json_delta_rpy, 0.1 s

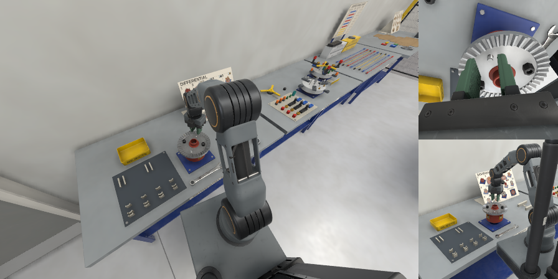R 511 1 1021, 1 0 -100, -79 -62 0, 28. Base. Camera 10 137 1564, 58 -25 -77, -39 -92 0

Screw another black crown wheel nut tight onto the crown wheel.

{"arm": {"position": {"x": 24.9, "y": 2.4, "z": -7.1}, "rotation": {"roll": 0.0, "pitch": 0.1, "yaw": 1.4}}}
